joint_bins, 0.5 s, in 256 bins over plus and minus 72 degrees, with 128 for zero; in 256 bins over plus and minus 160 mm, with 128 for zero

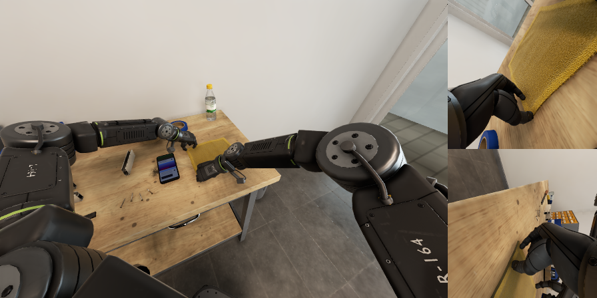R joints 104 -16 -134 71 -164 -25 -141, 453 242 13, 37 42 -83, -75 66 0, 16, tips 12 19 104, 12 59 105, 5 37 62, -8 34 56, -18 33 50. L joints 99 67 -119 88 95 -29 -28, 584 388 14, 20 22 -96, -75 66 0, 15, tips 12 -19 105, 12 -58 105, 5 -36 62, -8 -34 56, -18 -33 50. Torso joints 721. Camera 131 33 499, 70 27 -66, 36 -93 0

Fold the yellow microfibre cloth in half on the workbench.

128 128 128 128 128 128 128 18 128 133 128 128 121 128 128 128 128 128 128 128 128 128 128 128 128 128 128 128 128 128 9 129 120 128 129 136 128 128 128 128 128 128 128 128 128 128 128
